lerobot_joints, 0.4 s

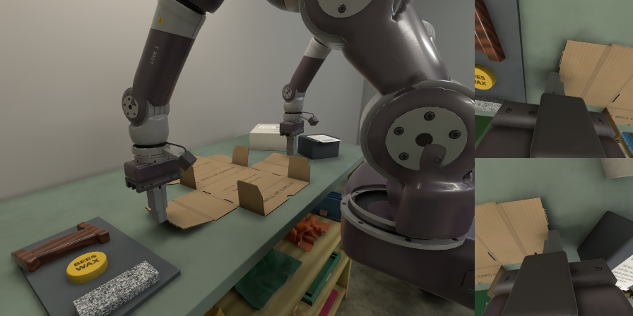R joints 13 29 18 98 -1 35 -12, 456 -280 29, 1 -2 -100, 0 -100 2, 0. L joints 14 30 17 99 -1 34 -14, 454 290 29, 1 1 -100, 0 -100 -1, 0. Torso joints 669. Base. Camera 38 517 285, 62 -72 -30, -76 -65 -2
{"right_j1.pos": 12.6, "right_j2.pos": 29.1, "right_j3.pos": 18.0, "right_j4.pos": 97.5, "right_j5.pos": -1.3, "right_j6.pos": 34.7, "right_j7.pos": -11.6, "right_grip.pos": 0, "left_j1.pos": 14.3, "left_j2.pos": 29.7, "left_j3.pos": 16.6, "left_j4.pos": 98.6, "left_j5.pos": -0.7, "left_j6.pos": 34.1, "left_j7.pos": -13.6, "left_grip.pos": 0, "t1.pos": 669.0, "forward.pos": 0.0, "left.pos": 0.0, "turn_left.pos": 0.0}

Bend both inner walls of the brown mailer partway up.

{"right_j1.pos": 9.9, "right_j2.pos": 24.9, "right_j3.pos": 16.1, "right_j4.pos": 98.7, "right_j5.pos": -0.1, "right_j6.pos": 39.9, "right_j7.pos": -9.8, "right_grip.pos": 0, "left_j1.pos": 11.8, "left_j2.pos": 25.5, "left_j3.pos": 14.7, "left_j4.pos": 99.8, "left_j5.pos": 0.4, "left_j6.pos": 39.3, "left_j7.pos": -12.0, "left_grip.pos": 0, "t1.pos": 668.9, "forward.pos": 0.1, "left.pos": 0.1, "turn_left.pos": 0.0}
